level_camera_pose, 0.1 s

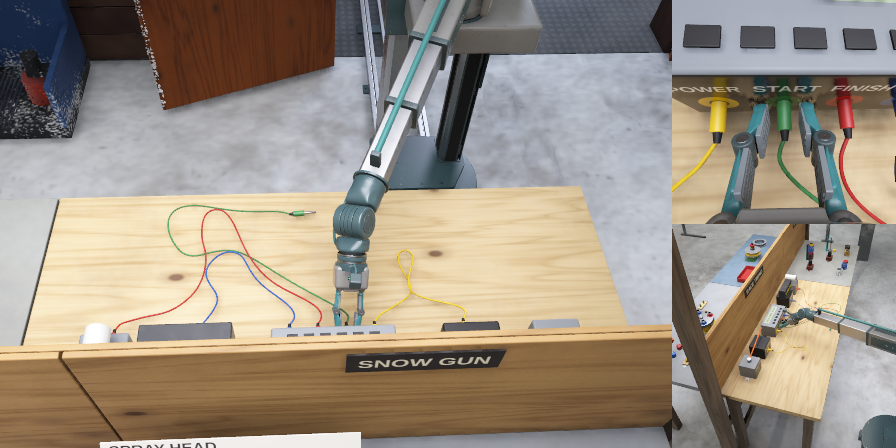R 51 1275 658, -5 69 -72, -99 -10 -4, 28. Base. Camera 1328, 2 81 59, 100 -2 0
R513819415495569428401490496028 B500500500

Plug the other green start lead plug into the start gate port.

R513816417496569428401490496028
